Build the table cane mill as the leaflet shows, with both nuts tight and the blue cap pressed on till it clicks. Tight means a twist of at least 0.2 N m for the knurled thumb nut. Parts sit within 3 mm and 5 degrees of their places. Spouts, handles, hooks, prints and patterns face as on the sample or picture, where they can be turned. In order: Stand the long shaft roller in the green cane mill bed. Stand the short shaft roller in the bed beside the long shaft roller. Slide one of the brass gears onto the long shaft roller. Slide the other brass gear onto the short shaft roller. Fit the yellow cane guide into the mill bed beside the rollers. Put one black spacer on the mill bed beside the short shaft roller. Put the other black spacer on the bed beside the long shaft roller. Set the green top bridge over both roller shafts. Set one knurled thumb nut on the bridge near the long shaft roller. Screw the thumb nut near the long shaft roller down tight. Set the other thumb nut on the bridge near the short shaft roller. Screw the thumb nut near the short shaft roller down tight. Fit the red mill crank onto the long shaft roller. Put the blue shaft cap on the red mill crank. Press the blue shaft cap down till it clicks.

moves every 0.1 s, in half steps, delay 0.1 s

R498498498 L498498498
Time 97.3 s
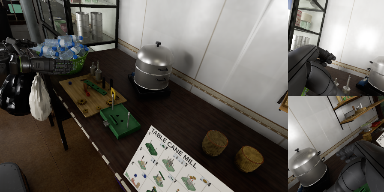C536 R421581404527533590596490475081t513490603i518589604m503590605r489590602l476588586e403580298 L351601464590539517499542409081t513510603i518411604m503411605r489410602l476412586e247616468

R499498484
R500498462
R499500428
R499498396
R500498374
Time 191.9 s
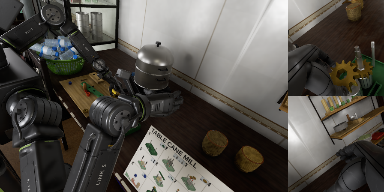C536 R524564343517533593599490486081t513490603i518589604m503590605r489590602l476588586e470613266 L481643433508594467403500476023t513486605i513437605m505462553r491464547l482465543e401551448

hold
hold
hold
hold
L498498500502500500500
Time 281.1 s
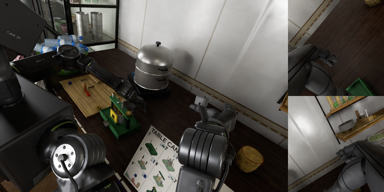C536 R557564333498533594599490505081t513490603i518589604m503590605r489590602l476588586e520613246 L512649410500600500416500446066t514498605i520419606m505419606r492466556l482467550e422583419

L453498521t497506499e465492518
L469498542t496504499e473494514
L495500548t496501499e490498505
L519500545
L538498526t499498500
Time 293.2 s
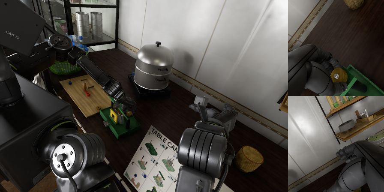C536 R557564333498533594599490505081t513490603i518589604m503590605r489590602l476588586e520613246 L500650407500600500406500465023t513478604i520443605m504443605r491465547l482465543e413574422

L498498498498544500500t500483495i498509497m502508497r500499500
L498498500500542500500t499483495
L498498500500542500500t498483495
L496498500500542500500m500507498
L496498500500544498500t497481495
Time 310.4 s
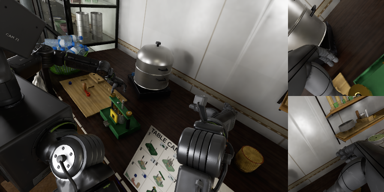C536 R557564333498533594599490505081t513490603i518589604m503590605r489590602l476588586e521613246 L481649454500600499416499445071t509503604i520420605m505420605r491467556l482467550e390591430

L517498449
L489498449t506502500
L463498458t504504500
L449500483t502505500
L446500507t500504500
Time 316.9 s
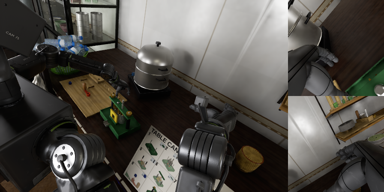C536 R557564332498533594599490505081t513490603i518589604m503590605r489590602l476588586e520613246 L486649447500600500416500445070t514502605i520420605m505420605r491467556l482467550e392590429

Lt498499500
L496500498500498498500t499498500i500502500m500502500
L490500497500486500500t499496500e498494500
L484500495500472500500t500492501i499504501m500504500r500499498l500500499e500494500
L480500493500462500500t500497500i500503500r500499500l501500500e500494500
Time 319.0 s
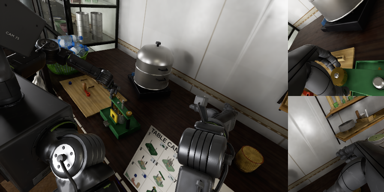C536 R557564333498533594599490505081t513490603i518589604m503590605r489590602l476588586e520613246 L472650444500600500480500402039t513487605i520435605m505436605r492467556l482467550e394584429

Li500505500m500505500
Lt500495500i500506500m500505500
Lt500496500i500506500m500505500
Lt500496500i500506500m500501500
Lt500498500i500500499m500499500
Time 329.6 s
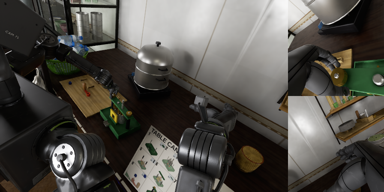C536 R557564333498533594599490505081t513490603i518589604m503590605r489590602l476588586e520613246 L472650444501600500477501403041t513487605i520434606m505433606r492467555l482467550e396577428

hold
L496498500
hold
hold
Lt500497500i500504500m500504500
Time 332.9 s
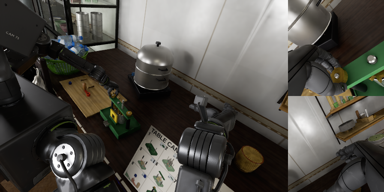C536 R557564333498533594599490505081t513490603i518589604m503590605r489590602l476588586e520613246 L472650444500600500424500435023t512479604i520443606m505444605r491464547l482465543e384576429

L498498496500544500500t504480494i498513496m500509497
L498498496500544500500t504477492i498515495m500510496
L498498496500544500500t504475491i498516495m500512495
L498498496500544500500
L498498496500544500500
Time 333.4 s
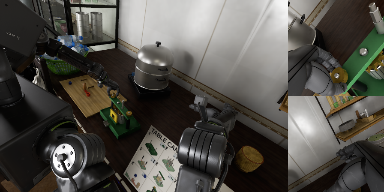C536 R557564333498533594599490505081t513490603i518589604m503590605r489590602l476588586e520613246 L472650444500600500407500464023t512479604i520443606m505444605r491464547l482465543e382574429

L498498496498544500500
L498498498498544500500
L498498498500544500500
L498498496500546500500
L498498496500546500500t504478493i498514496m500509497
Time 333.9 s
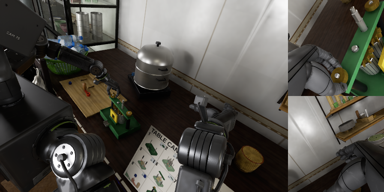C536 R557564333498533594599490505081t513490603i518589604m503590605r489590602l476588586e520613246 L472650444500600500400500498023t513479604i520443606m505444605r491464547l482465543e381582430

L496498496500546500500t503481494i498512496m500508497e506538502
L496498496500544500500t504478493i498514496m500509497
L496498496500544500500t504476492i498515495m499510496
L496498496498544498500t504475491i498516495m499511496
L496498496498546498500m500511496
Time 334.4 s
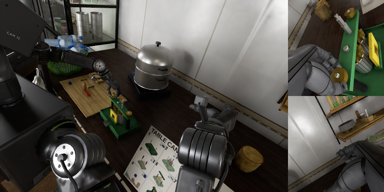C536 R557564333498533594599490505081t513490603i518589604m503590605r489590602l476588586e520613246 L472650444500600500405500531023t513479604i520443606m505444605r491464547l482465543e383589430

L496498496500544500500
L498498496500530500500
hold
L496498496
hold
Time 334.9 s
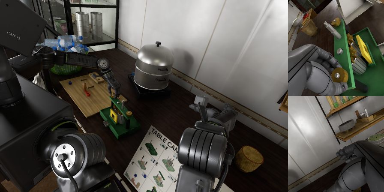C536 R557564333498533594599490505081t513490603i518589604m503590605r489590602l476588586e520613246 L472650444501600499415501553023t513479604i520443606m505444605r491464547l482465543e387593430

hold
L496498496500514502500e516498499
L496498496502526502500
L496498496502534502500
L496498496500536500500
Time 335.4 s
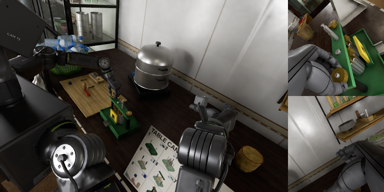C536 R557564333498533594599490505081t513490603i518589604m503590605r489590602l476588586e520613246 L472650444500600500422500563023t514479604i520443606m505444605r491464547l482465543e390593430

L496498496500538500500t502475491m500510496
L496498496500536500500
L496498496500526502500
hold
hold
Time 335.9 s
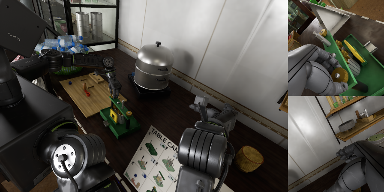C536 R557564333498533594599490505081t513490603i518589604m503590605r489590602l476588586e520613246 L472650444500600499438501578023t514479604i519443606m504445605r491464547l482465543e396595429

hold
L496498498500500500500t500475491
hold
hold
hold
L498498498500500500500
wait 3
Lt499476492i499515495m500508497
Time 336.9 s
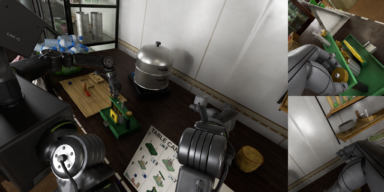C536 R557564333498533594599490505081t513490603i518589604m503590605r489590602l476588586e520613246 L472650444501600499438501578023t514479604i520443606m504445605r491464547l482465543e396595428

Lt499488497i499507498m500504498
Lt500501500i499500500m501500500
Li499499500m500499500
Lt500501500i500498500m500498500
Lt500501500i500498500m500498500
Lt500502500i500497500m500497500
Lt499508500i500493500m500492500r500500501l500500501
Lt499506500r500502505l500502505
Lt499503500m501495500r500501504l500501503
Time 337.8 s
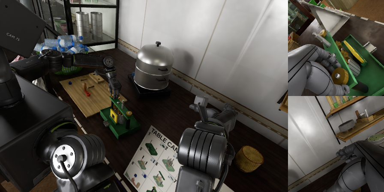C536 R557564333498533594599490505081t513490603i518589604m503590605r489590602l476588586e520613246 L472650444501600499438501578040t514488605i519435606m504436605r491465548l482466544e397595428

Lr500501505l501502503
Lr500501504l501501503
Lr500501504
Lr500500502
Ll500500501
hold
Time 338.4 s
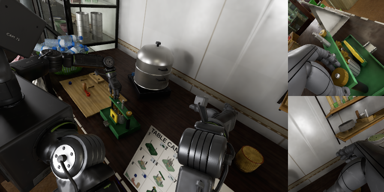C536 R557564333498533594599490505081t513490603i518589604m503590605r489590602l476588586e520613246 L472650444501600499438501578041t513488605i520434606m505434605r491466555l482468549e397595428

hold
L496498498500494500500
L494498498502486502500
L494498498502474502500
L496498498500466500500
L498498498500460500500
L498498500500458498500
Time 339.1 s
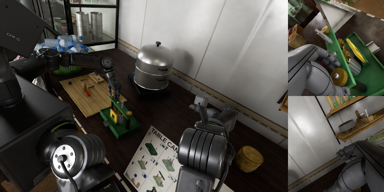C536 R557564333498533594599490505081t513490603i518589604m503590605r489590602l476588586e520613246 L472650444500600500426500567041t513488605i519434606m505434605r491466555l482468550e391594429

L498498500500458498500e466484504
L498498498500458498500
L496498498500456500500
L496498498500456500500
L496500498500456500500
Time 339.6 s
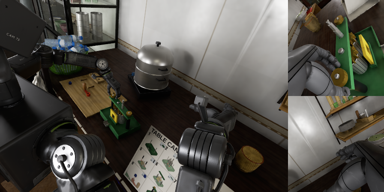C536 R557564333498533594599490505081t513490603i518589604m503590605r489590602l476588586e520613246 L472650444500600500408500539041t513488605i519434606m505434605r491466555l482468550e383590430

L498500500500458500500
L498500500500458500500
L498498498500458500500e492462499
L498498498500456498500
L498498498500456498500
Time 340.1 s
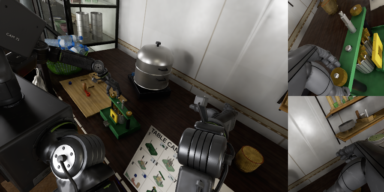C536 R557564333498533594599490505081t513490603i518589604m503590605r489590602l476588586e520613246 L472650444500600500400500507041t513488605i519434606m505434605r491466555l482468550e380583430

L498498498500456500500
L498498498500458500500
L498498498500458500500
L498498498500460500500e506486498
L498498498500466500500
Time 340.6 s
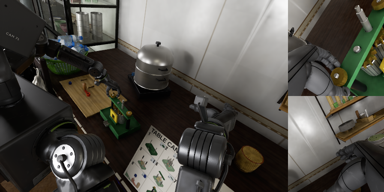C536 R557564333498533594599490505081t513490603i518589604m503590605r489590602l476588586e520613246 L472650444500600500403500474041t513488605i519434606m505434605r491466555l482468550e382575429

L498498500500474498500
hold
hold
L498498498500498500500
hold
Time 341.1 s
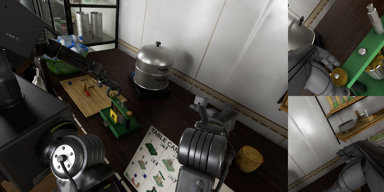C536 R557564333498533594599490505081t513490603i518589604m503590605r489590602l476588586e520613246 L472650444500600500408500461041t513488605i519434606m505434605r491466555l482468550e382575429

hold
Lt499497500i500504500m500503500
Lt499495500i500506500m500505500
Lt500495500i500506500m500505500
Lt500495500i500507500m500505500
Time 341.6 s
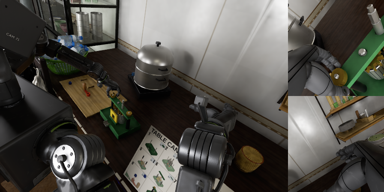C536 R557564333498533594599490505081t513490603i518589604m503590605r489590602l476588586e520613246 L472650444500600500408500460034t512484605i519438606m505438605r491466555l482468550e382575429

Lt500495500i500507500m500505500
L496500500t500495500i500507500m500506500
Lt500499499i500503499m500501499
Lt501484496i499510497m500508497r500500499
Lt503468487i498518493m499515493r500500498l501499498
Lt505459479i497523490m499520490
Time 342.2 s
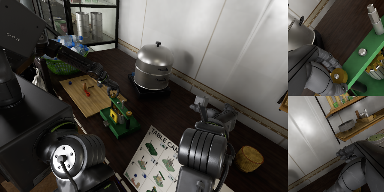C536 R557564333498533594599490505081t513490603i518589604m503590605r489590602l476588586e520613246 L472650444500600500408500460023t513479604i520444606m505443605r491466554l482467549e382576429

Lr500500498
Li495523490m498521490r500500498l501500498
L498498498t504461479r500500498
Lr500500498l500500498
hold
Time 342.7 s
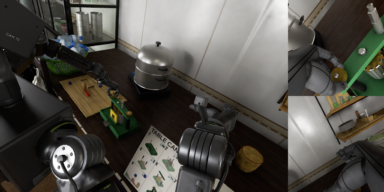C536 R557564333498533594599490505081t513490603i518589604m503590605r489590602l476588586e520613246 L472650444500600500408500460018t514477604i524446605m499447604r492466551l482467546e382576429

Lt503461479i493524490m505516492r500500498l500500498
L500498498500504500500
L498498500500514500500i494525489m505517491r500499498l500499498
L498500500500528500500
L498498500500538500500
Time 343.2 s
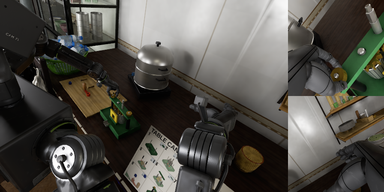C536 R557564333498533594599490505081t513490603i518589604m503590605r489590602l476588586e520613246 L472650444500600500406500467019t515477604i522444606m499447604r492466549l482466543e381576429

L500498500500542500500t501462479i495527488m505518490r500499499l500499499
L500498498500542500500
L500498496500542500500
L498500494500542500500t500460479i495527488m500517492r500499499e496534502
L496498498500542500500i497524489m496516493
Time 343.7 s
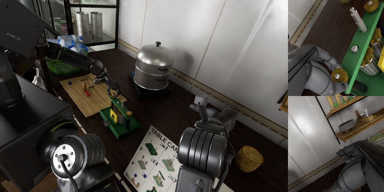C536 R557564333498533594599490505081t513490603i518589604m503590605r489590602l476588586e520613246 L472650444500600500400500498022t515479604i519445606m509445605r492464547l482465543e380582430

L496498498500544500500
L496498498500544498500
L496500498500544498500m499518492
L496500498500542498500
L498500498500534500500
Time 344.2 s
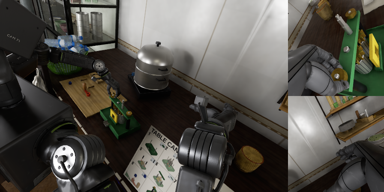C536 R557564333498533594599490505081t513490603i518589604m503590605r489590602l476588586e521613246 L472650444500600499404501529021t518478604i520445606m505445605r492464547l482465542e382589430

L496498498502526500500t496460479
L496498498500518500500
L496498498500516500500
L496498498500516500500e514502499
L496498498500516500500t493460478
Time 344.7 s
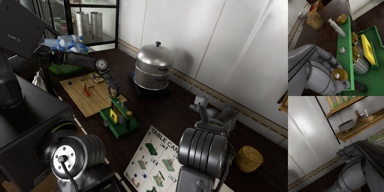C536 R557564333498533594599490505081t513490603i518589604m503590605r489590602l476588586e521613246 L472650444500600499410501543021t519478604i520445606m505445605r492464547l482465542e384592430

hold
hold
hold
L496498498500500500500
Lt492460478
hold
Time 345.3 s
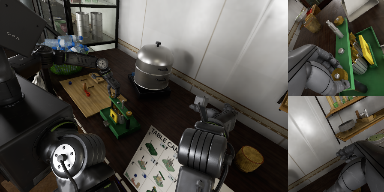C536 R557564333498533594599490505081t513490603i518589604m503590605r489590602l476588586e520613246 L472650444500600499411501546021t518478604i520445606m505445605r492464547l482465542e385592430

hold
hold
Lt497471488i497516494m500512495
Lt498493498i499504499m500503499
Lt500501500i500499500m500499500
Lt499502500i501499500m500499500
